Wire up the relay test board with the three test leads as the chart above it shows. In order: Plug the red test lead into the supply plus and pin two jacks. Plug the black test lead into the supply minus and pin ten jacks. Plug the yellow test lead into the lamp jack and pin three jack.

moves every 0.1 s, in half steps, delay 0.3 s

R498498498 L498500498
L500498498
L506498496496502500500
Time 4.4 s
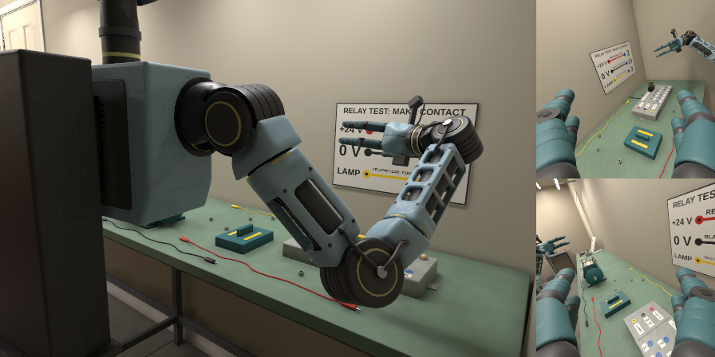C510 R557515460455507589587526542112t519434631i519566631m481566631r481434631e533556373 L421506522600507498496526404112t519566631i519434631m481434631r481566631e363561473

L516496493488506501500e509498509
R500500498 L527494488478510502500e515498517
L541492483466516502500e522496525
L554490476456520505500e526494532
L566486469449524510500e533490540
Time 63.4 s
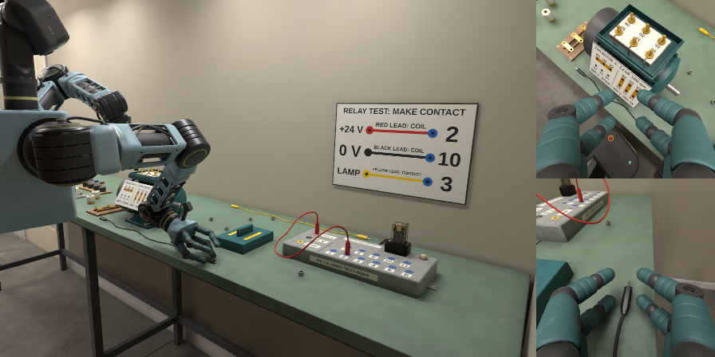C510 R461596485580540456452500412024t519480631i519520631m481521631r481479631e450520466 L389544539498582557600500503024t519520631i519480631m481480631r481520631e330481551

R500504498
R500506498
R500506498
R500506496
R500500498
hold
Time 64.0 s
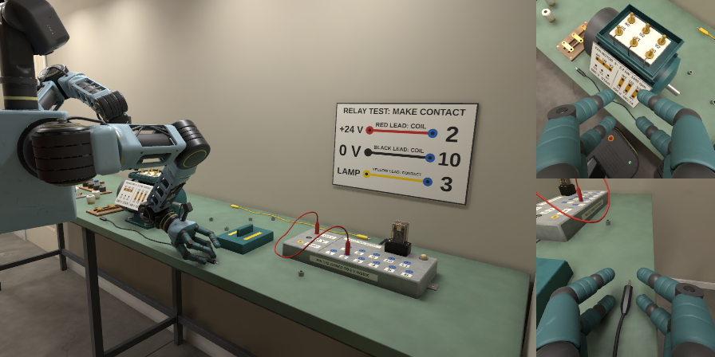C510 R461596485580541456452500412024t519480631i519520631m481521631r481479631e450521466 L389544539498582557600500503024t519520631i519480631m481480631r481520631e330481551

Rr500501500
hold
Rm500499499
hold
hold
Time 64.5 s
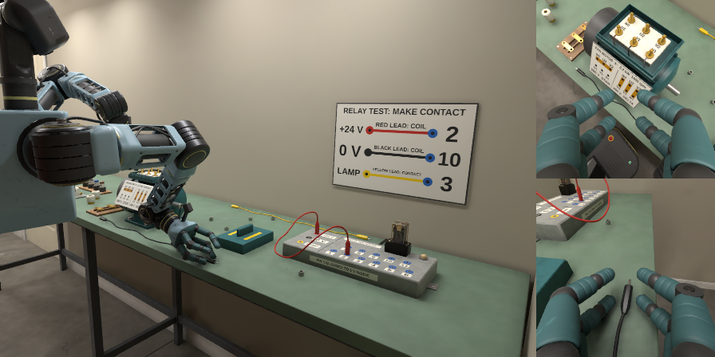C510 R461596485580540456452500412024t519480631i519520631m481521631r481480631e450521466 L389544539498582557600500503024t519520631i519480631m481480631r481520631e330481551

R500496496
R498494494
hold
R500500496m500500501
R500502498
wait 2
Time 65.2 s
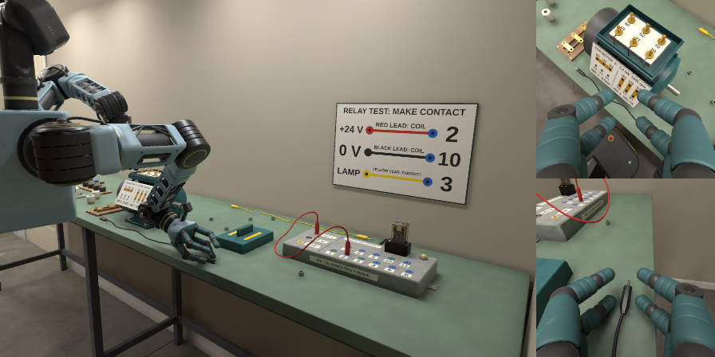C510 R461596485580541456452500412024t519480631i519520631m481520630r481480631e450520466 L389544539498582557600500503024t519520631i519480631m481480631r481520631e330481551

Rm500497500r500503500
Rm500485498r500515498
Rr500515498
hold
Rm500487496r500513497
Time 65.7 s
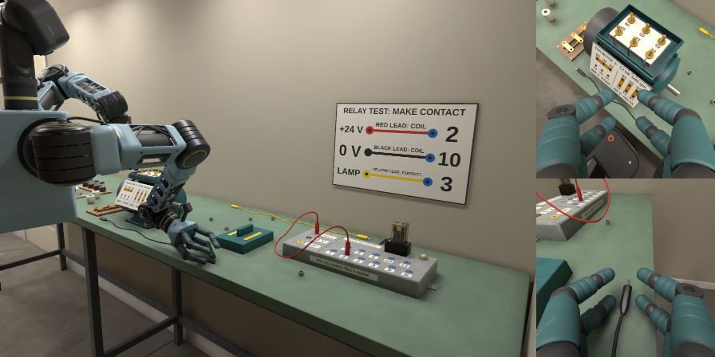C510 R461596485580541456452500412024t519480631i519520631m481519631r481481631e450521466 L389544539498582557600500503024t519520631i519480631m481480631r481520631e330481551

Rm500485495r500517495
Rm500485494
hold
hold
R504496494
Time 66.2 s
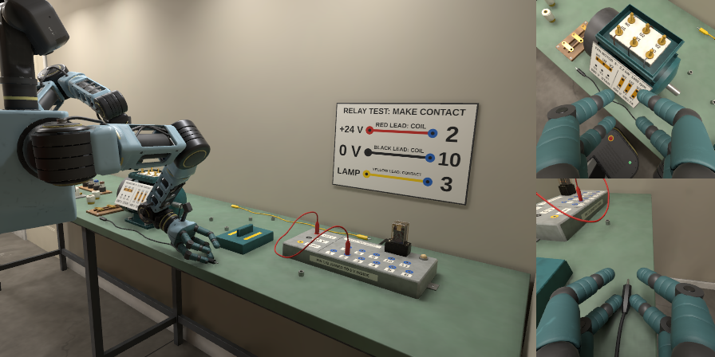C510 R460596485580541456452500412024t519480631i519520631m481512632r481489632e450521466 L389544539498582557600500503024t519520631i519480631m481480631r481520631e330481551

R507492491
R517486487 L502500496
R525480480500498500500 L502504494500498500500
R540478469500496502500 L503512488500494500500
R555478456502496502500 L507522483500490500500
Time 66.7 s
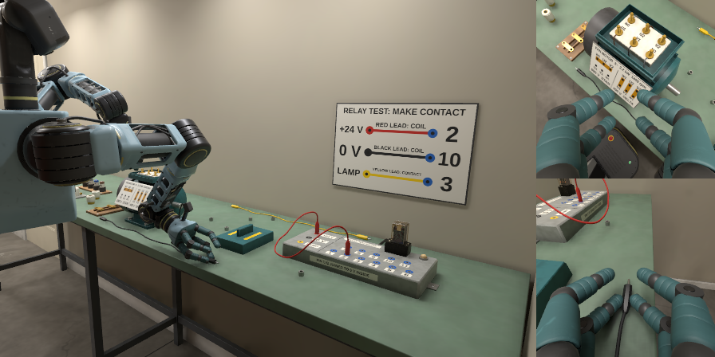C510 R461595484580541456452500412024t519480631i519520631m481512632r481489633e451520465 L389544539498582557600500503024t519520631i519480631m481480631r481520631e330481551

R570482445502496504500 L512532477502488500500
R580486438502494506500 L516540473502484500500
R584490434502492506500 L518546469500482500500
R585492432502492506500 L516548469500480500500
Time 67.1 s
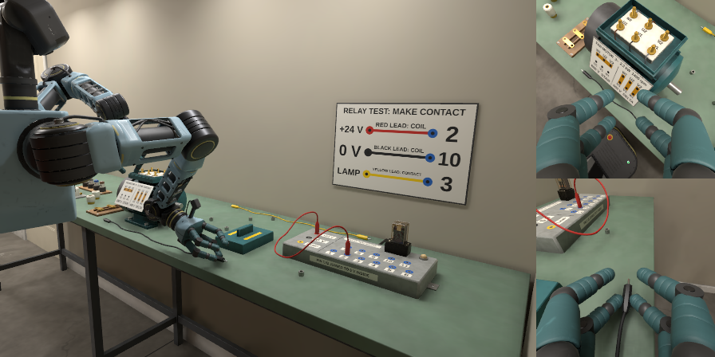C510 R469592479581542459454500411024t519480631i519520631m481512632r481489633e456515461 L390546538496582557600500507024t519520631i519480631m481480631r481520631e333480551

R584492434502492506500 L516550467500480500500
R582492434502492506500e552478408 L518552467500480500500
R580492436502492506500e553496396 L519556463500480500500
R578496438502494506500e552510384 L523562460500480500500
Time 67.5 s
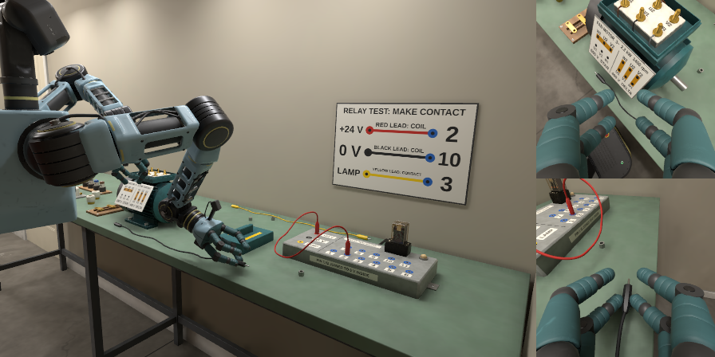C510 R484590468581545463459500409024t519480631i519520631m481512632r481489633e466507450 L393554533490582557598500518024t519520631i519480631m481480631r481520631e345481549

R576496440502494504500e542518385 L525568454500478500500
R572498443502494504500e534522381 L527572450498476498500
R570498445502494504500e524526382 L526574448498474498500
R566498447502494504500e514528387 L527574450500476498500
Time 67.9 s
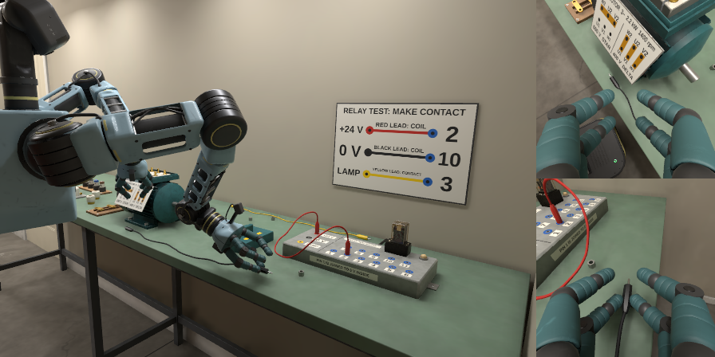C510 R500590456581550468463500407024t519480631i519520631m481512632r481489633e476506427 L398566525481581555595500532024t519520631i519480631m481480631r481520631e362485545

R561498452500494502500e507526397 L525568454500478500500
R553498458500494502500e500524414 L523558460500480500500
R540498467e497518436 L516544471498486498500
R527498480e497514456 L509530479498490498500
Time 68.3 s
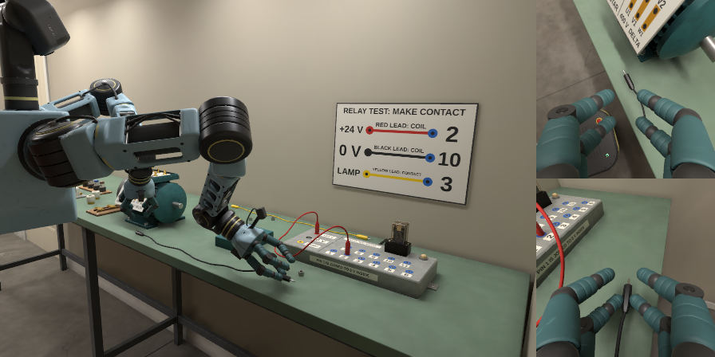C510 R511590448580552471466500406024t519480631i519520631m481512632r481489633e480509411 L402578518474581552589500545024t519520631i519480631m481480631r481520631e374492540

R511496491500498500500 L503516490
hold
L498500500
hold
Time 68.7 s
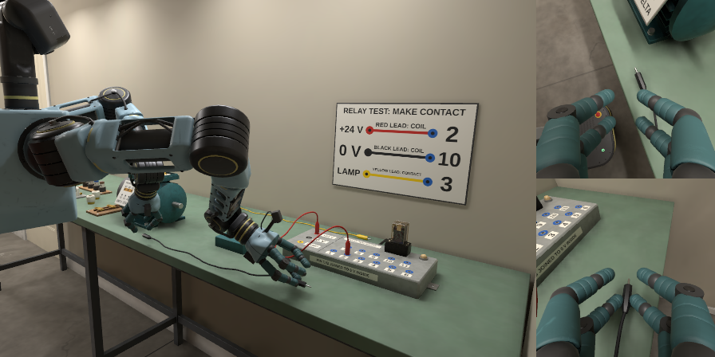C510 R518590442580553473468500405024t519480631i519520631m481512632r481489633e479513398 L405586512469581549585500553024t519520631i519480631m481480631r481520631e382498536

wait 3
R496498500 L496500502
hold
hold
R496498500
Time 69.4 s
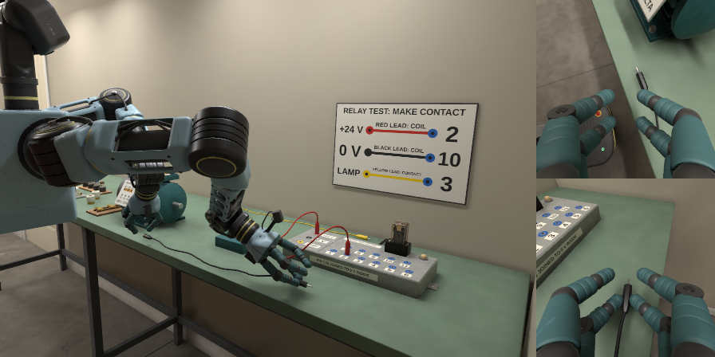C510 R519590442580553473469499405024t519480631i519520631m481512632r481489633e479513397 L405586512469582549585500553024t519520631i519480631m481480631r481520631e382499535

L496498500
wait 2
L498500504502498502500
L499502508506496504500
L497506514513494507500
L497510518519490511500
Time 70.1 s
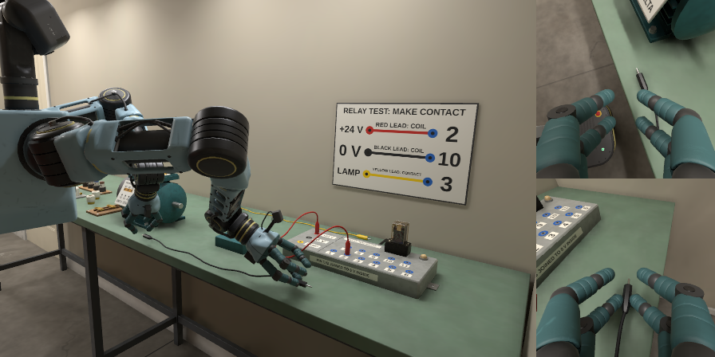C510 R518590442580553473469499405024t519480631i519520631m481512632r481489633e479513397 L405586512469582549585500553024t519520631i519480631m481480631r481520631e382499536

L498512524523488514500
L498516530527486518500
L498516534528484520500
L499518536530484522500
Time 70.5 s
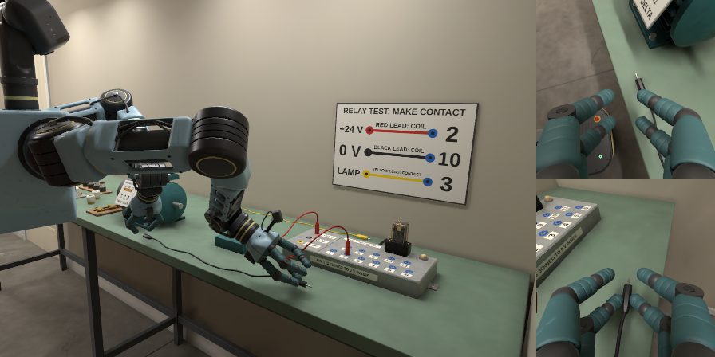C510 R518590443580553473469499405024t519480631i519520631m481512632r481489633e479513397 L405587515464577553583500556024t519520631i519480631m481480631r481520631e384500534

L498518534528484524500
L498520534528484524500
L498520530524486520500
L498520526521488517500
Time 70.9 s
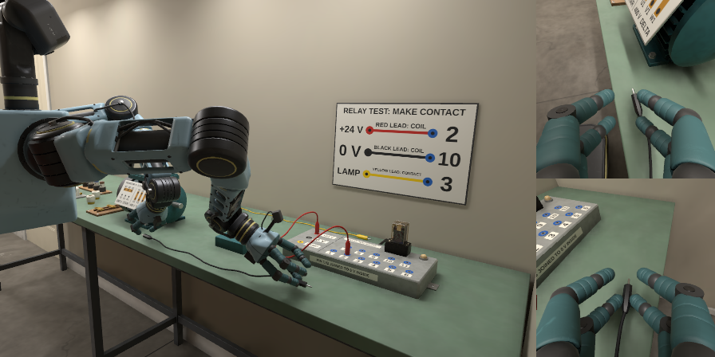C510 R518590443580553473469499405024t519480631i519520631m481512632r481489633e479513397 L405590521448560561576500565024t519520631i519480631m481480631r481520631e390509527

L497518518515492511500
L497516510509496507500
L498512506e502528502
L498510502e497526508
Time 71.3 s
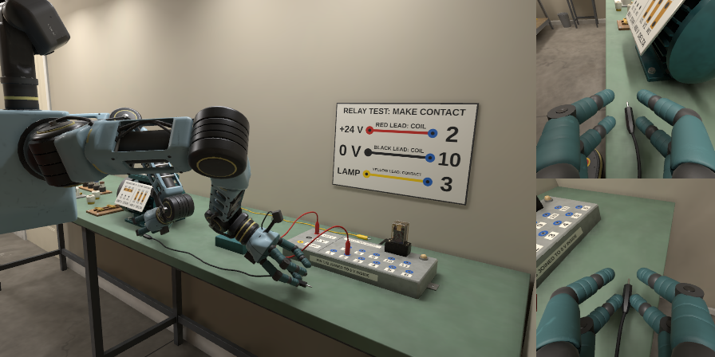C510 R518590442580553473469499405024t519480631i519520631m481512632r481489633e479513397 L405593526437546563571500571024t519520631i519480631m481480631r481520631e393515523

L498506500500500500500
hold
hold
hold
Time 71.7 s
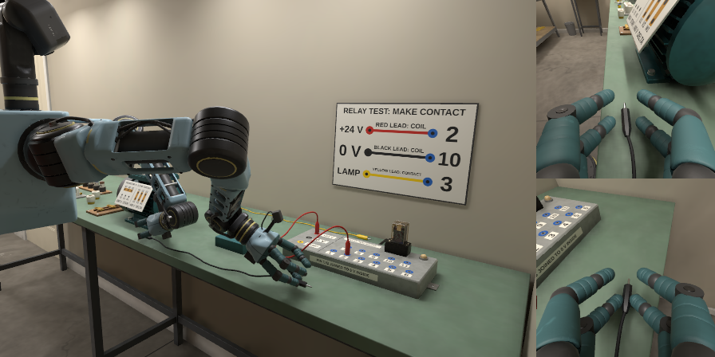C510 R518590442580553473469499405024t519480631i519520631m481512632r481489633e479513397 L405595527434541563569500572024t519520631i519480631m481480631r481520631e393520523

L496500500
L496502500
L496504500
L498506500
L498506500
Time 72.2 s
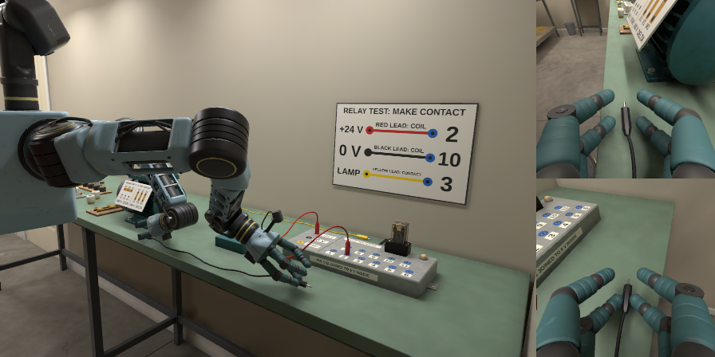C510 R518590442580553473469499405024t519480631i519520631m481512632r481489633e479513397 L405596527434541563569500572024t519520631i519480631m481480631r481520631e393521523

L498506500
L496506500
L498500500
hold
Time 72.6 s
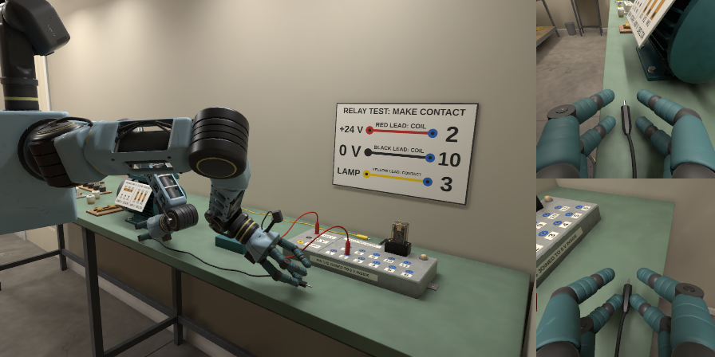C510 R518590442580553473469499405024t519480631i519520631m481512632r481489633e479513397 L405596527434541563569500572024t519520631i519480631m481480631r481520631e393522523

hold
Lr500499500
L496500500
hold
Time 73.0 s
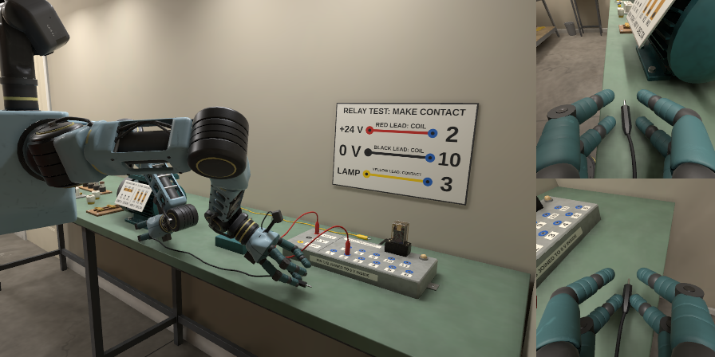C510 R518590443580553473469499405024t519480631i519520631m481512632r481489633e479513397 L405596527434541563569500572024t519520631i519480631m481480631r481520631e393522523

L496498500
L498494502
hold
L498498502
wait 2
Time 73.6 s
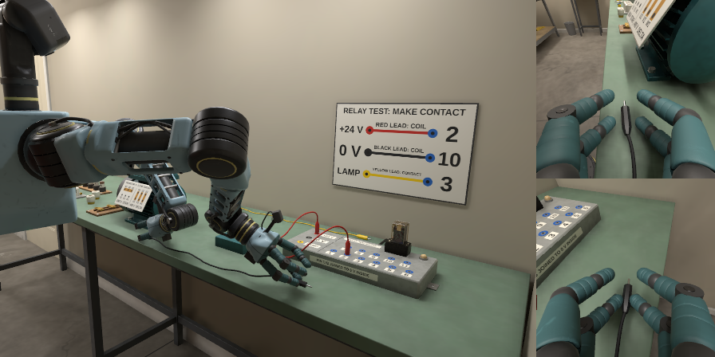C510 R518590443580553473469499405024t519480631i519520631m481512632r481489633e479513397 L405596528434541563569500572024t519520631i519480631m481480631r481520631e393522523

hold
Lm500506500r500494500
Lm500515498r500485498
hold
hold
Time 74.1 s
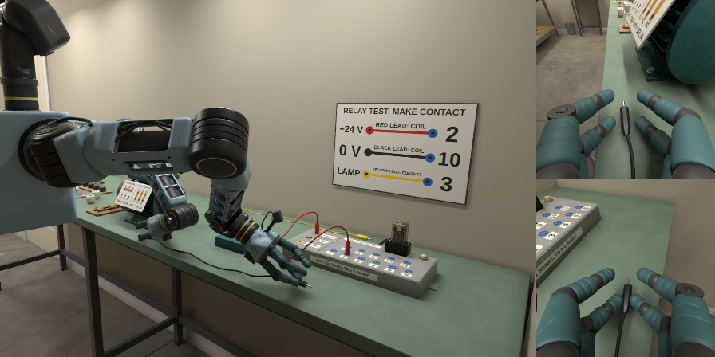C510 R518590442580553473469499405024t519480631i519520631m481512632r481489633e479513397 L405596528434541563569500572024t519520631i519480631m481480631r481520631e393522523

Lm500514495r500486496
Lm500516494r500483495
hold
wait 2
R496494500504500500500 L496498498502502496500
